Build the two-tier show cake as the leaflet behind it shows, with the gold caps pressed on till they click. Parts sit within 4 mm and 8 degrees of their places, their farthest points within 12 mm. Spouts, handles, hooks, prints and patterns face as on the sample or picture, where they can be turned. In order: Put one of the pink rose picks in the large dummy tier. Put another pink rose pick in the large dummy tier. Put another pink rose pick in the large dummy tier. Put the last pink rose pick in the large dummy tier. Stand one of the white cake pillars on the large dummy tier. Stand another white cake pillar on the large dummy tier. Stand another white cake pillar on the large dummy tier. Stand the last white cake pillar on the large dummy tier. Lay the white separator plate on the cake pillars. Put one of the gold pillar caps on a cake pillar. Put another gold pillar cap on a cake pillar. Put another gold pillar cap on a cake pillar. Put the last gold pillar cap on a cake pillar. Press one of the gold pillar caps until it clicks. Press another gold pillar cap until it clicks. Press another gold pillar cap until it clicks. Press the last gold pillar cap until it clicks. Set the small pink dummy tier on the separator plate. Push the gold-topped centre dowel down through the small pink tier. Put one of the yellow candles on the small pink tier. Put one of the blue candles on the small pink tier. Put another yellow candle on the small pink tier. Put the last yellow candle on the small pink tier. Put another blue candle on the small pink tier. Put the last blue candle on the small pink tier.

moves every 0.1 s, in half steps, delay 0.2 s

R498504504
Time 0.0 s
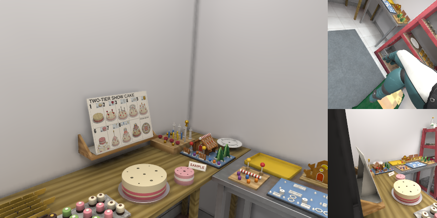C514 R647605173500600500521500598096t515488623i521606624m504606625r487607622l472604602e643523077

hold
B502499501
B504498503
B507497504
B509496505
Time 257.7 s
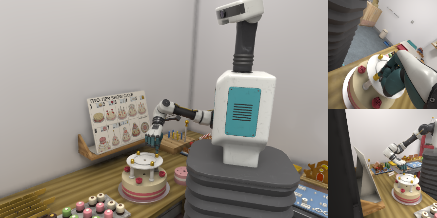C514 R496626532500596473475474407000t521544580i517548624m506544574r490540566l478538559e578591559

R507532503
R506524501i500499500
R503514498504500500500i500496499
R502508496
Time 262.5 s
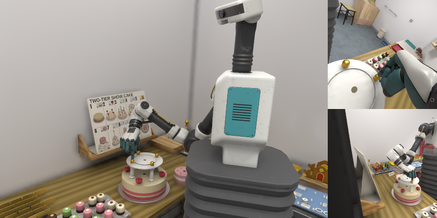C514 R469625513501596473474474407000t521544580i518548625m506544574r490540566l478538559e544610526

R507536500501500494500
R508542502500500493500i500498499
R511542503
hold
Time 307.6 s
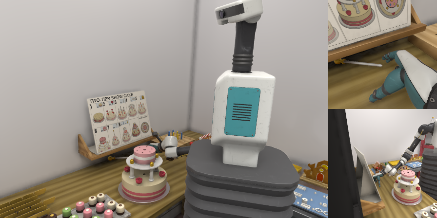C514 R475664598432573491484497599096t515488623i523606624m506606625r490541566l478539560e580611534

hold
hold
R502498496
hold
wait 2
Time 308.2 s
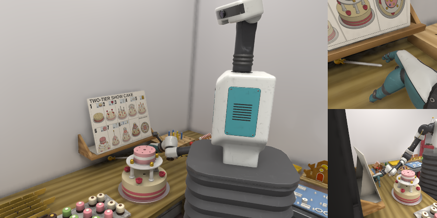C514 R475664598432573492484497599096t515488623i524606624m506606625r490541566l478539560e580611534

R492504495
R480508494499502498500
R470510490
R470512490
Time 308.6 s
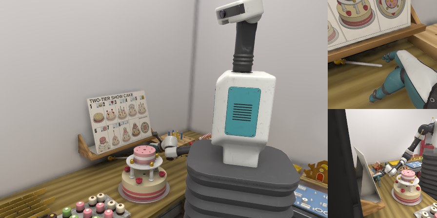C514 R474665598432573492485497599096t515488623i523606624m506606625r490541566l478539560e578612533

R472512489
R472512493
R474514492500502500500
R477512493500500500500
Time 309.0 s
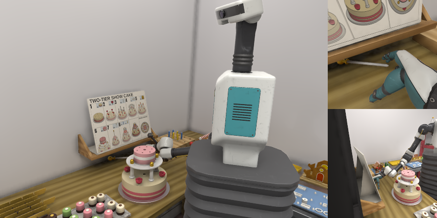C514 R468667597432573492485497599096t515488623i524606624m506606625r490541566l478539560e572613531

R488508488499498498500
R501504483500492496500
R510502478500490493500
R511502477500486493500m500497500
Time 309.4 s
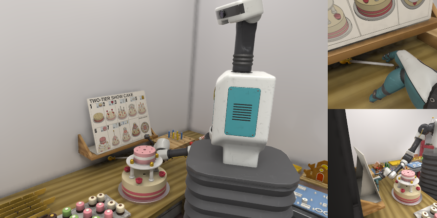C514 R464668596433573492485497599096t515488623i523606624m507608625r490541566l478539560e566613530

R511502477501484490500m499497501
R511502477501484490500m499496501
R511500477501484490500
R514502477501484490500
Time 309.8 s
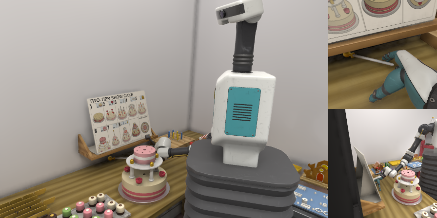C514 R466668592438577486475497597096t515488623i524606624m507608625r490541566l478539560e570613530

R515502479501482490500m498496501
R515502479502482492500m498495501
R515502479502484492500
R515502479502484492500
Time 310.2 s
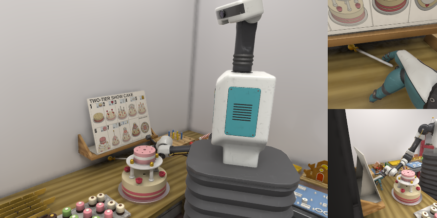C514 R468668589444580481465498594096t515488623i524606624m507608625r490541566l478539560e572613531

R515502479503484489500m498495501
R518502480503484489500
R518502480503484489500m498495501
R518502480502486492500m498495501
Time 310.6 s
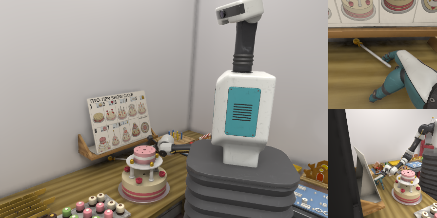C514 R471668585451584478454497589096t515488623i524606624m507607625r490541566l478539560e576612532

R512504485501490494500
R508504490
hold
hold
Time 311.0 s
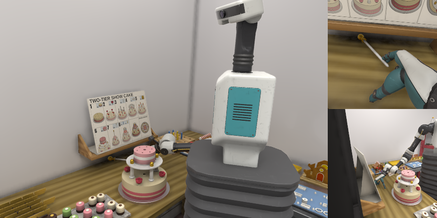C514 R473668583455586476448497586096t515488623i524606624m506607625r490541566l478539560e578612533

R502502499497502499500t500504501i500491501m500493500
R499502503497506502500m500494500
R496500505497508502500i500492501
R496500505497510502500t500506500i500494500m500494500
R494500506498510504500t500506500i500494500m500494500
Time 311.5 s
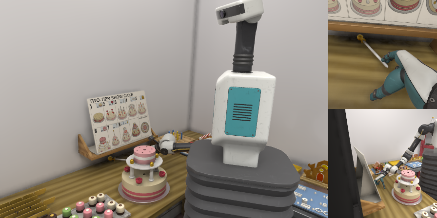C514 R473668584454586476450497586093t515492624i524598625m507602625r490541566l478539560e578612533

R494500506498512504500t500505500i500494500m500495500
R493498507499512506500t500505500i500494500m499494500
R493498507499512506500t500506500i500494500m499494500
R494498509499512506500t500506500i500494500m499495500
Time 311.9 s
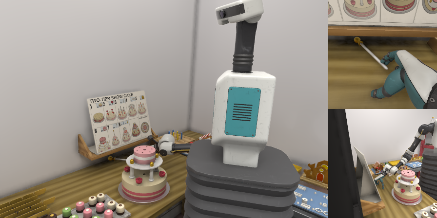C514 R471668586450584479457497590079t515498624i524590625m507594625r490541566l478539560e576612532

R493498507499512506500t500506500i500494500m500495500
R493500507499512506500t500506500i500494500m500495500
R493500507500512507500t500506500i500495500m500495500
R493500507501512506500t500505500i500495500m500495500
